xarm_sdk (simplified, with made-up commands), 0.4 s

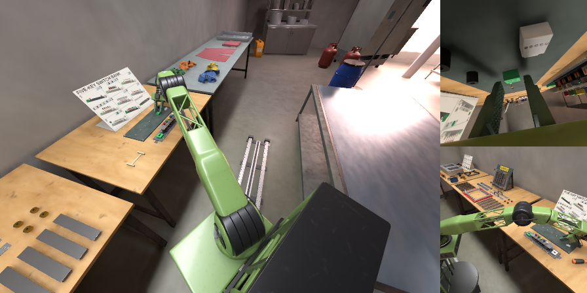R 1022 -150 27, -45 59 -67, -80 -60 0, 34. Base. Camera -2 141 676, 50 -46 -74, -68 -74 0
arm.set_servo_cartesian([1022.2, -150.4, 27.1, -179.8, 47.8, -52.7])
arm.set_gripper_position(280)
base.move(0.0, 0.0, 0.0)

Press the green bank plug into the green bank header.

arm.set_servo_cartesian([1022.3, -150.3, 16.4, -179.8, 47.8, -53.1])
